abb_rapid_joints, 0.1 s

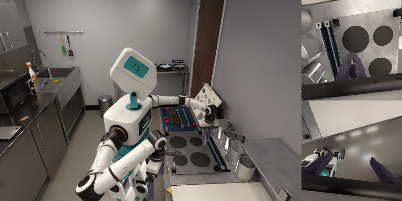R joints 113 74 -81 120 -67 113 -128, 329 -330 311, 0 0 -100, 0 -100 0, 128. L joints 77 42 -68 89 -100 104 -23, 507 248 157, -2 1 -100, -92 -39 1, 15. Torso joints 401. Base. Camera 506 -867 1046, -31 82 -47, 94 35 -1
T_ROB_R: MoveAbsJ [113.4,73.8,-81.2,120.3,-67.2,113.0,-128.2], vmax, fine, tool0;
T_ROB_R: g_MoveTo 128.0;
T_ROB_L: MoveAbsJ [76.7,42.2,-67.6,89.2,-99.8,104.0,-22.8], vmax, fine, tool0;
T_ROB_L: g_MoveTo 15.0;
Set_torso [400.6];
Set_base [0.0,0.0,0.0];

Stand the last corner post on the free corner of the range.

T_ROB_R: MoveAbsJ [113.4,73.8,-81.2,120.3,-67.2,112.9,-128.2], vmax, fine, tool0;
T_ROB_L: MoveAbsJ [77.2,33.5,-69.5,79.4,-103.0,101.3,-24.3], vmax, fine, tool0;
T_ROB_L: g_MoveTo 0.0;
